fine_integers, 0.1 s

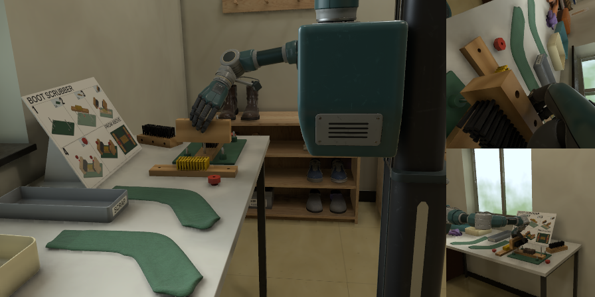R 430 -466 878, 47 1 -88, -3 100 -1, 60, tips 16 7 124, 20 82 125, 4 82 125, -13 82 121, -28 79 109. Base. Camera 72 806 1176, 22 -94 -27, -97 -22 -5
43033,-46580,87759,-397,26464,27,5999,1576,726,12448,2048,8213,12527,369,8236,12533,-1271,8216,12147,-2765,7906,10932,0,0,0

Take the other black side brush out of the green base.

43055,-46562,91481,-364,26458,67,4506,1697,4307,11760,2006,6335,12240,400,7188,12350,-1239,7766,12138,-2766,7887,10933,6,-8,3
